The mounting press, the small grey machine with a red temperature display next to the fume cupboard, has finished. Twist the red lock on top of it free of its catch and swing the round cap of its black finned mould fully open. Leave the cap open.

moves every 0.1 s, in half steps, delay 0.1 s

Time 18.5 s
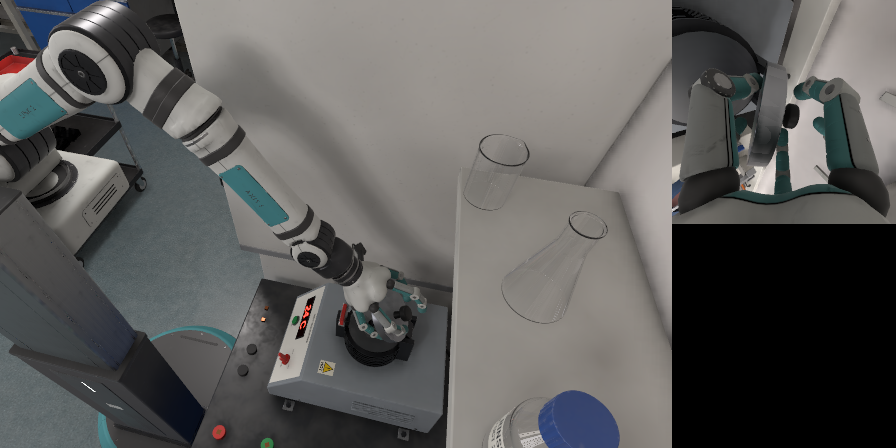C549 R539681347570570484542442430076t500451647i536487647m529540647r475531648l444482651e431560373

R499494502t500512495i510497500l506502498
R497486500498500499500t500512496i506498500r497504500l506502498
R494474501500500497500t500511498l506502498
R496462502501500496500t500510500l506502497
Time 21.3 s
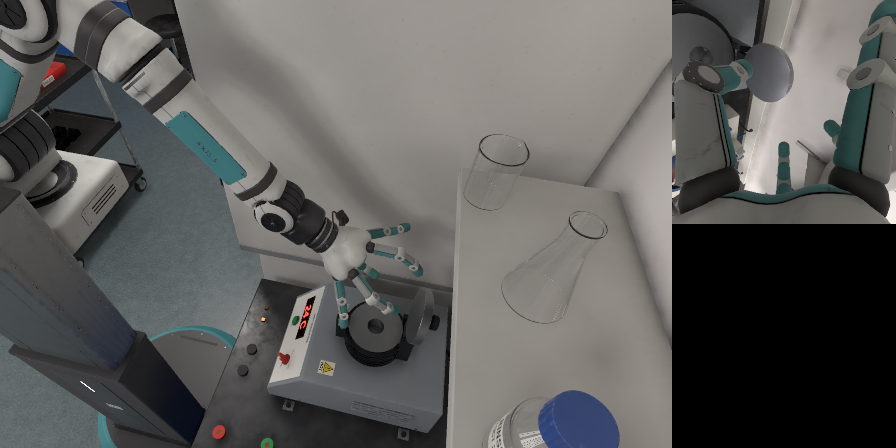C549 R526653350577561483536436432122t500431647i610464632m541556647r459556647l388463630e411539377

R432466517t500489500i503499497m507509500r493509500
R448474513t500488500m507509500r493509500
R471486508t500489500m507509500r494509500
R490494503t500491500m506508499r494509499
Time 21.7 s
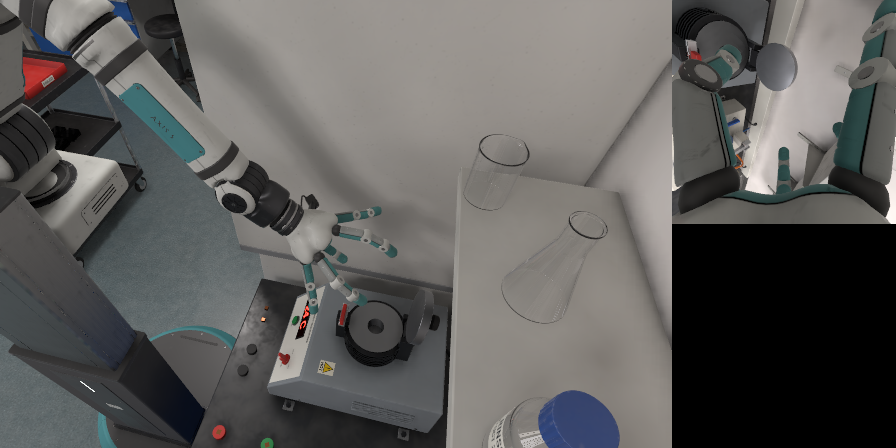C549 R515647352577561483535436432152t500415647i611464631m549568647r451567647l389464631e402532379

Rm503505500r497505500
hold
Rt500499500
hold
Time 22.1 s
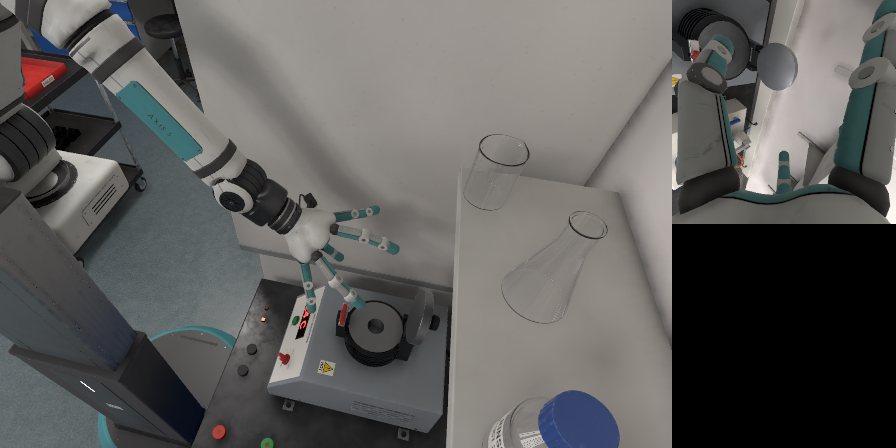C549 R515647352577562483536436432158t500410647i611464631m553573647r447573647l389464631e402532379

hold
hold
hold
hold
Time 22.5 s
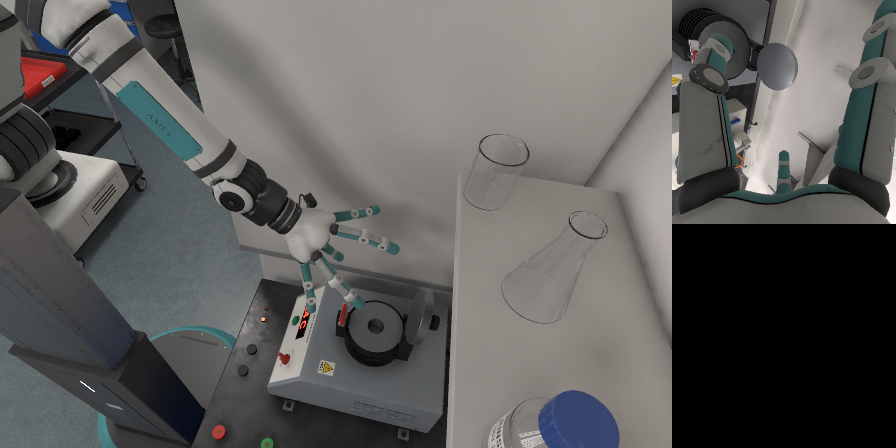C549 R515647352577562483536436432158t500410646i611464631m553573647r447572647l389464631e402532379

hold
hold
hold
hold
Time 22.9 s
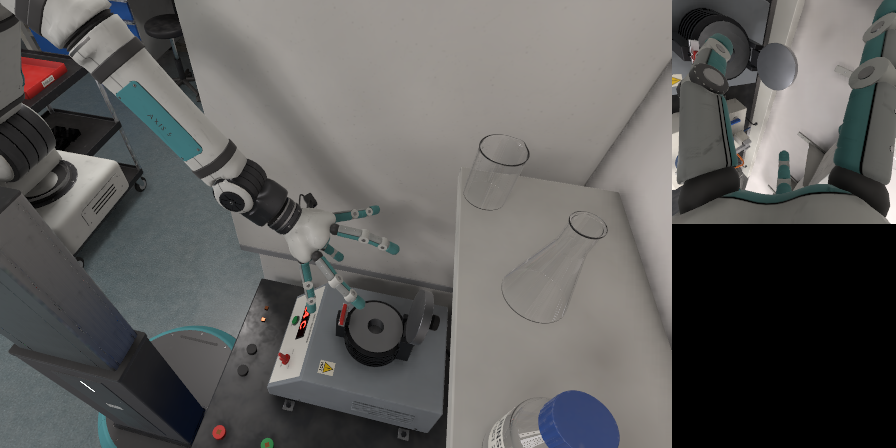C549 R515647352577562483536436432158t500410646i611464631m553573647r447572647l389464631e402532379

done
